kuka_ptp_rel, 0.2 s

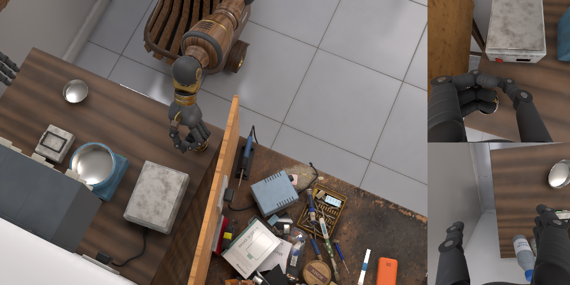R joints 52 0 61 0 -113 -90, 699 -236 921, 0 0 -100, 0 100 0, 126, tips 0 -75 145, 23 74 147, 0 74 147, -23 74 147. L joints 14 11 96 -1 -72 96, 663 346 829, 61 19 -77, 13 -98 -14, 0, tips 0 0 145, 23 -11 108, 0 -11 108, -23 -11 108. Torso joints 738. Camera 1040 696 2329, -27 -18 -95, -43 90 -5

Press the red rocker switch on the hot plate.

R: PTP_REL {A1 0.11, A2 0.16, A3 -0.43, A4 0.17, A5 0.25, A6 0.08}
L: PTP_REL {A1 2.68, A2 -0.96, A3 -8.01, A4 -0.74, A5 5.34, A6 -0.58}
